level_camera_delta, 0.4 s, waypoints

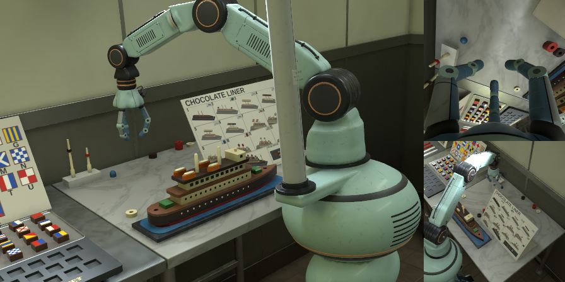R -284 443 1536, -2 100 1, 59 2 -80, 44, tips 0 -30 146, 26 15 147, -26 15 146. Base. Camera 1430, -2 30 95, 100 6 0

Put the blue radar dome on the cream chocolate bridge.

R430545551506514513483t500503500i496497501m503498500 B500500500
